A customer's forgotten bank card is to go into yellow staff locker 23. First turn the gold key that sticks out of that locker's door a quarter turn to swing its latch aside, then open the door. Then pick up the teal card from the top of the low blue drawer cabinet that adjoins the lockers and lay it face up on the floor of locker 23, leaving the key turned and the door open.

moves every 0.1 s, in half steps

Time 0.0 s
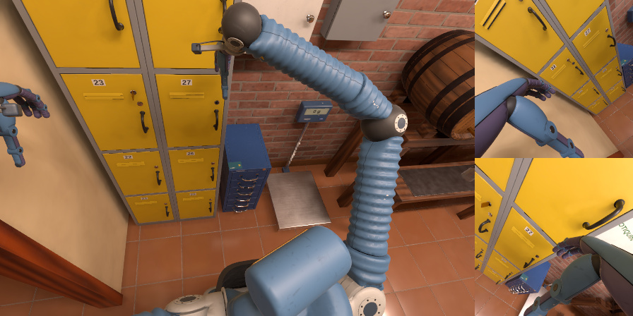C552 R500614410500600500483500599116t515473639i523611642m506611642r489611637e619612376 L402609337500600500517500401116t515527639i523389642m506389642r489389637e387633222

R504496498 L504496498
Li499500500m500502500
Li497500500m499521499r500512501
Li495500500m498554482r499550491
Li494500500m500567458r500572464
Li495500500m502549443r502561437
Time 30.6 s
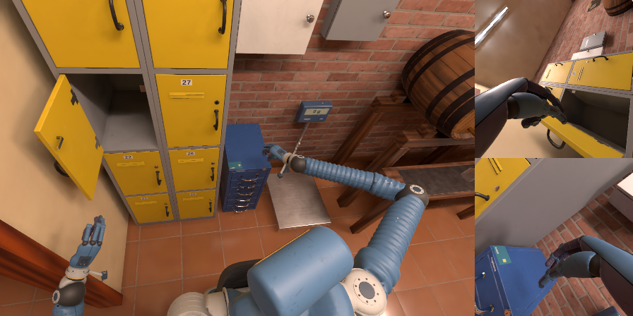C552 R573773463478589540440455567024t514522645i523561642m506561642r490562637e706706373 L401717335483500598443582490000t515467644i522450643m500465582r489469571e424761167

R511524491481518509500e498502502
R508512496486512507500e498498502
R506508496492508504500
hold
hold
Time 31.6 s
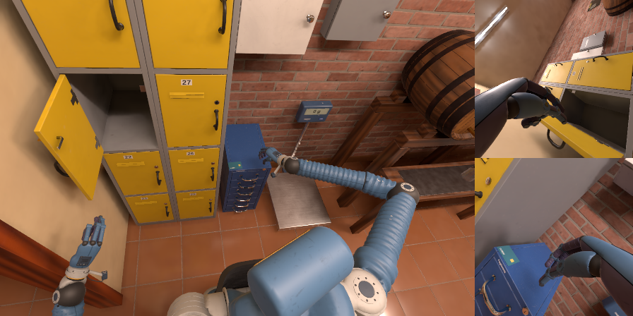C552 R567781465477591533448459575021t515524645i523560642m506560642r490560637e701710378 L401717336483500598443582490000t515467644i522450643m500465582r489469571e424761167

R427540519t500504500i500498500m500499500
R425542519t500501500i500499500r500499500
R425542519t500502500i500497500m500497500r500497500
R425542519500500500500t500506500i500497499m500498500r500496500e427536543
R425542521t500501500i500499500m500500501r500499500
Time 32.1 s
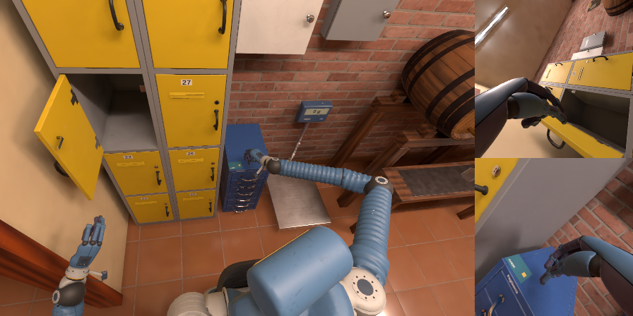C552 R547793470477592533448460575011t515530644i523555641m506557642r490555637e683719390 L401717335483500598443582490000t515467644i522450643m500465582r489469571e424761167

R425542521t500502499i500498500m500498500r500498500
R425544519t500501499i500497501m500495500r500497500 Li501500500
R427540519t500503500i500496501r500496500e424536529
R439538516t500504500i500499500m500499500
R455536511502498500500t500509499i500496498m500499499 Lr499500500
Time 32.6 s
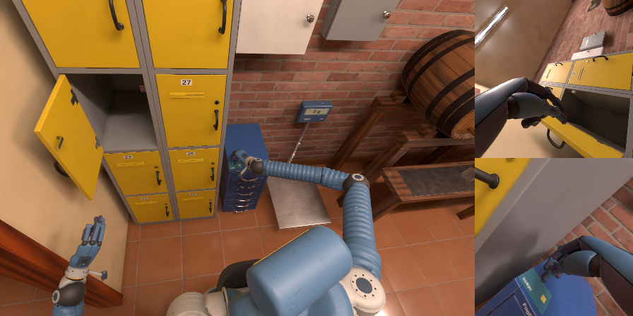C552 R528805475477592533448460575004t515533644i523552642m506553642r490552637e664729398 L401717336483500598443582490000t515467644i523450643m500465582r489469571e425761167

R476536505t500500499i500499500m500499500 Li499500500
R492528502t500501500i500498500
R500516500t500495501i500500501m500499501
Rt500497500 Lr501500499
hold
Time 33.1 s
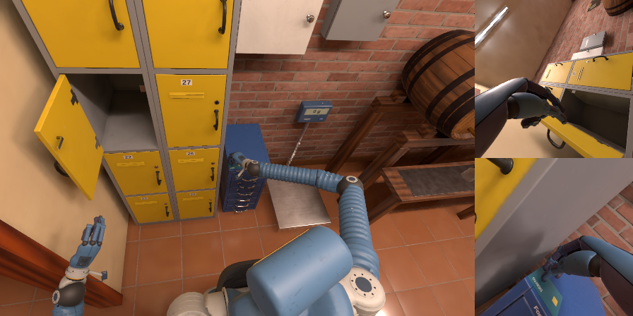C552 R526811476477591533447459574003t515533644i523551642m506551642r490552637e660734398 L401717335483500598443582490000t515467644i522450643m499465581r488469571e425761167

hold
R502496498
Rt500499500
R502498498
R502504498
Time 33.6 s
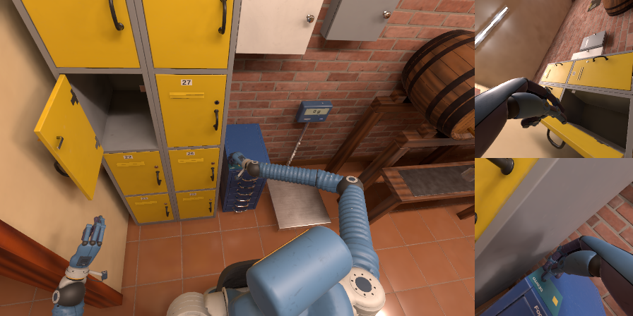C552 R526811476477591533447459575003t515533644i523551643m506551642r490552637e660734398 L401717335483500598443582490000t515467644i522450643m499465581r488468571e425761167

R502508500
R500508500
R502496498
hold
R502496500t500498501
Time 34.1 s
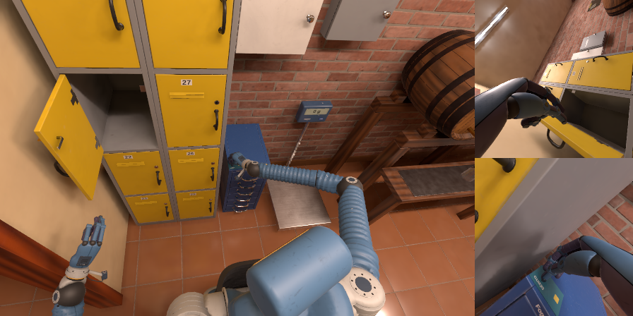C552 R526812476477591533447459575003t515533644i523551642m506551642r490552637e660735397 L401717336483500598443582490000t515467644i522450643m499465581r488468571e425761167

Rt500499500
hold
hold
Rt500499500
R506498500
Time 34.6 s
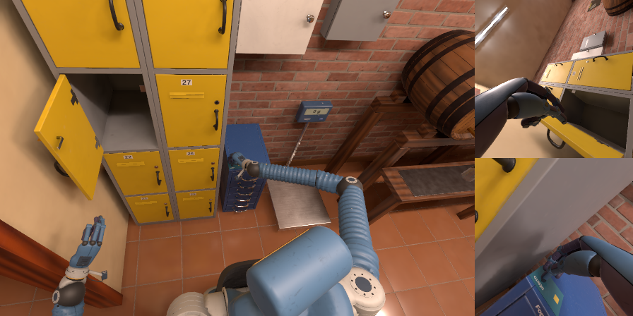C552 R526812476477591533447459575003t515533644i523551642m506551642r490552637e660735397 L401717335483500598443582490000t515467644i522450643m499465581r488468571e425761167

R516500503
R530500506
R545500509t499498500
R555500513
R567502516 Lr499500500
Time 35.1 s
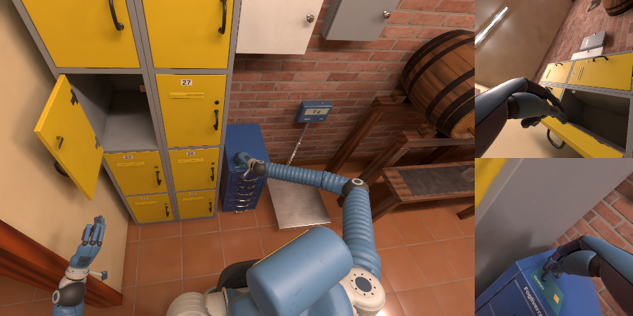C552 R536812478477591533447459574002t515533644i523551642m506551642r490552637e666735395 L401717335483500598443582490000t515467644i522450643m499465581r488468571e425761167

R573502517t499497500
R577502519
R577502519t499496500
R577502519 Lr501500500
R579502519t499495500
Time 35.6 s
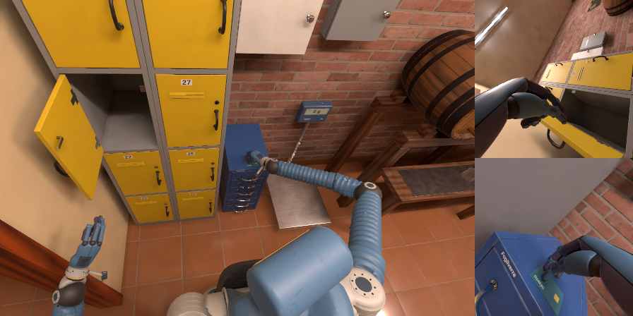C552 R555812483477591533447459575002t515534644i523551642m506551642r490552637e678733389 L401717335483500598443582490000t515467644i522450643m499465581r488468571e425761167

R579502519
R577502517
R575502517t499494500
R571502518
R563502516
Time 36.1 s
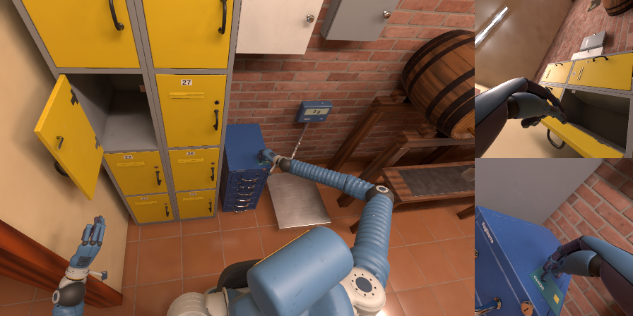C552 R573812488477591533447459575003t515533644i523551643m506551642r490552637e688729384 L401717335483500598443582490000t515467644i522450643m499465581r488468571e424761167

R553502513
R537502508
R524502504
R514502503t499494500
hold
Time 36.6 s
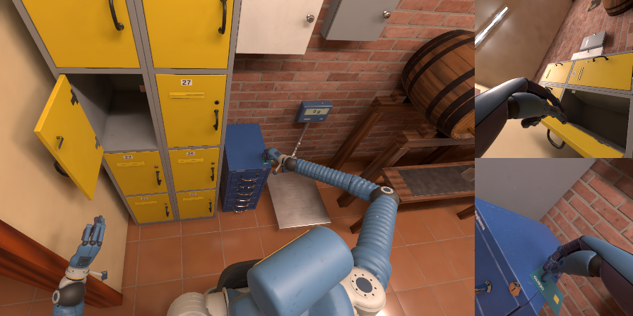C552 R580812490477591533447459575003t515532644i523551642m506551642r490552637e692727382 L401717335483500598443582490000t515467644i522450643m499465581r488468571e424761167

hold
Rt499495500
hold
R504502498
R506490498
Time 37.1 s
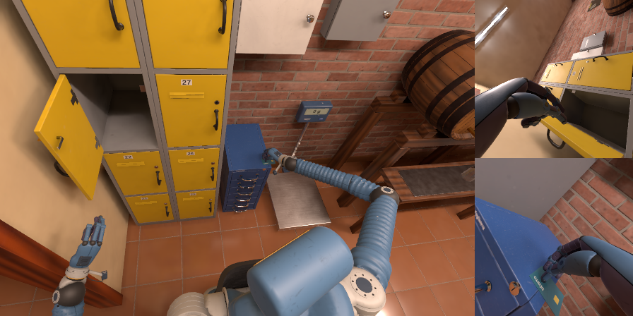C552 R581812490477591533447459575004t514532644i523551642m506551642r490552637e692727382 L401717335483500598443582490000t515467644i522450643m499465581r488468571e424761167

R510476497502498504500t499493500i500502500m500501500r500501500
R518474497509494511500t500496500m500502500r500502500e524518474
R530486492515490517500t501500500i500502500e535550456
R537496490517488519500t501502500e538574441
R537498490515488521500t501500500i500503500m500502500r500502500
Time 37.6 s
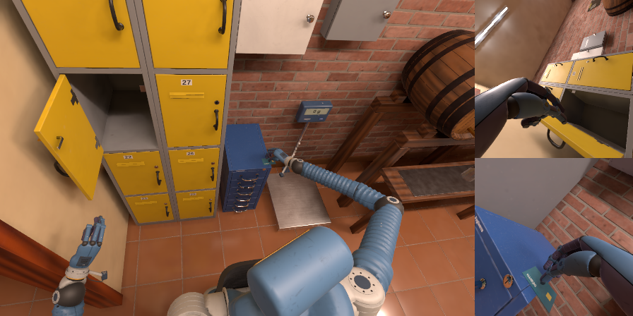C552 R586808489464584540448446566009t515529644i523553642m506553642r490554637e699734374 L401717335483500598443582490000t515467644i522450643m499465581r488468571e425761167

R538496494515488521500 L502496500
R536500492515488519500t500499500
R538500492515490517500
R536498494515490519500
R542500491520486525500t500498500i500502500m500503500r500503500e493582446
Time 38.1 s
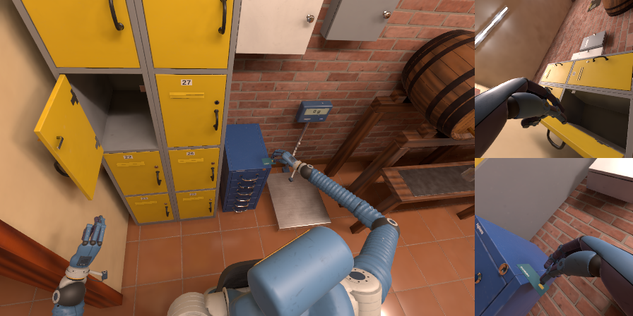C552 R594807487446571545452430553012t515528644i523556643m506555642r490556637e703757358 L401717336483500599443582490000t515467644i522450643m499465581r488468571e424761167

R556504490526480532500e485586445
R560508492531476540500t500497500i500502500e467592456
R546524493533476542500i500502500m500501500r500502500e442592478
R526534498535476544500t500497500m500502500
R510542503535476544500
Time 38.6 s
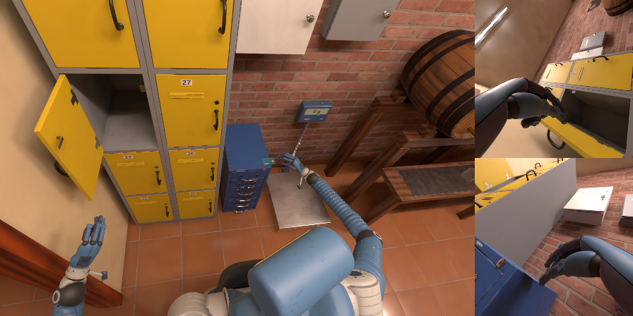C552 R604811486417533545473406521019t515525644i523559643m506559642r490560637e693778350 L401717335483500598443582490000t515467644i522450643m499465581r488468571e424761167

R494546506530478538500t500499500m500501500
R481538509524482531500
R471522512515488521500t500501500i500499500m500498500r500499500
R463510512509494509500
R463500512t500502500i500498499m500499499r500498500
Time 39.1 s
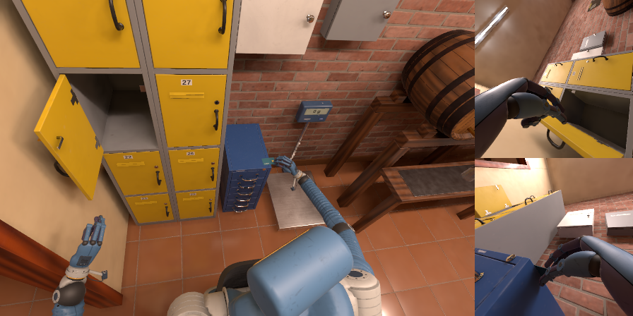C552 R597818489408509538491400503018t515525644i523558642m506558642r490559637e667787362 L401717336483500598443582490000t515467644i522450643m499465581r488468571e424761167

R467496514t500501500i500499500m500499500 L502496498
R477498509
R488498505
hold
R502496498500500502500
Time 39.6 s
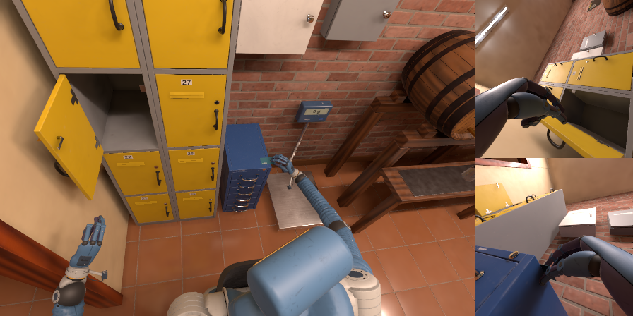C552 R593818490408509538491400503016t515526644i523557642m506557642r490558637e663787364 L401717336483500598443582490000t515467644i522450643m499465581r488468571e424762167

R502496498
hold
Rt500503500i500496500m500496500r500497500
Rt500505500i500494500m500494500r500495500
Ri500494500r500495500
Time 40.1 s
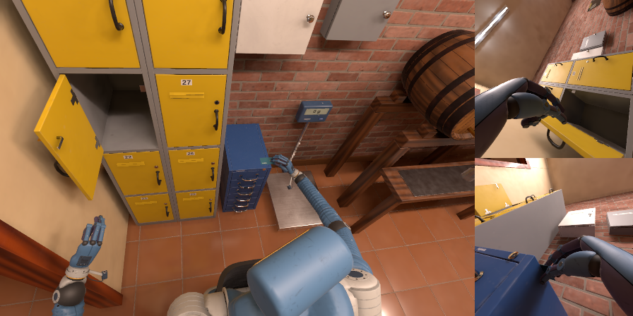C552 R593818490408509538492400503008t515529644i523553643m506553643r490554637e663787364 L401717336483500598443582490000t515467644i522450643m499465581r488468571e424762167

Rt500504500i500494500m500494500r500495500
Rt500504499i500497499m500497499r500495500
Rt500501500m500499499r500494500
Rt500506500i499496498m500498498r500495500
Rt501511500i498493497m500496498
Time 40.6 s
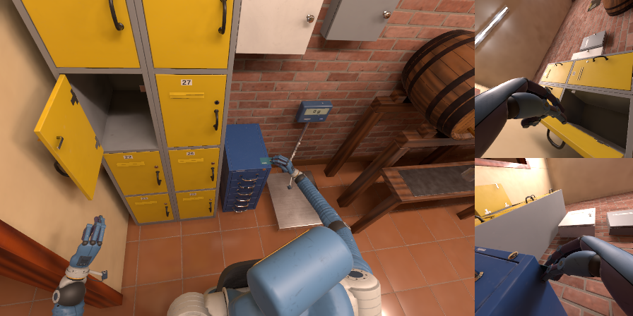C552 R593817490408509538492400503004t515531644i523551643m506551642r490547638e663787364 L401717336483500598443582490000t515467644i522450643m499465581r488468571e424762167

Rt501513499i498492496r500498499
Rt501512499i498491497m500495498r500496498
Rm500494498
Ri499490496
hold
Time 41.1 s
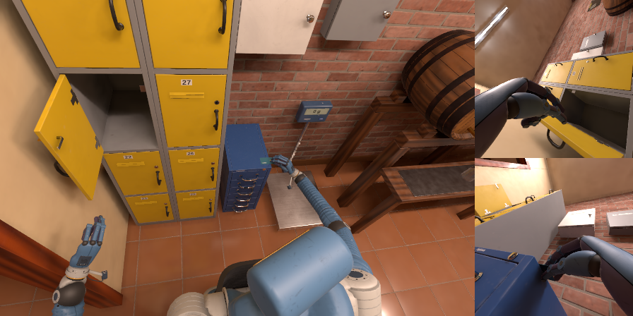C552 R593817490408508538492400503001t515534644i523550643m506550643r489547638e663787364 L401717336483500598443582490000t515467644i522450643m499465581r488468571e424762167

R502488498 L502496498
R504470494
R505446490
R507428486
R496422472500500498500
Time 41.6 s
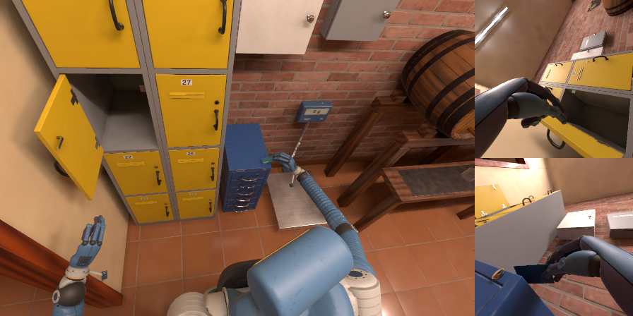C552 R593806488408509538492400503000t515535644i524548642m506548642r490544637e671786360 L401717336483500598443582490000t515467644i522450643m499465581r488468571e424761167

R479424457498502498500t501511499i498492497m500496498
R462434440498506496500
R449442427498506496500
R443448419498506496500
R441450418498506496500 Li501500500
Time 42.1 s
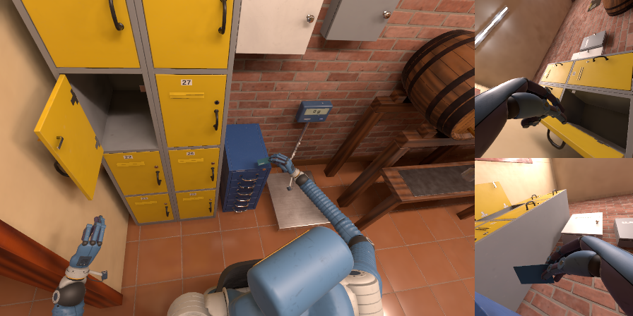C552 R581790471411514543487401507000t515535644i524548642m506548642r490544637e687787346 L401717336483500598443582490000t515467644i522450643m499465581r488468571e424761167

R441450416498508496500
R441450418500508496500
R439450418500506496500
R439450418498506496500 Li499500500
R437450420498506496500
